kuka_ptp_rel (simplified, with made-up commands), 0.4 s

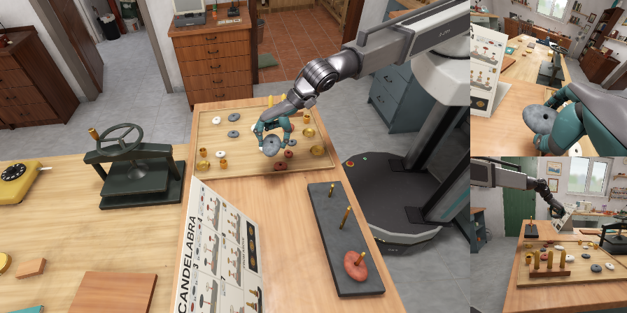R joints -37 88 133 -16 -49 56, 661 438 991, 4 34 -94, 99 -10 1, 50, tips 15 12 123, 24 77 123, 7 78 123, -8 28 65, -16 31 56. Torso joints 697. Base. Camera 633 1006 1532, 17 -67 -72, -98 -15 -9

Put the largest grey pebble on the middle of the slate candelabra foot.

PTP_REL {A1 -7.29, A2 0.28, A3 -14.6, A4 -1.55, A5 -0.84, A6 2.14}
GRIP(34.9)
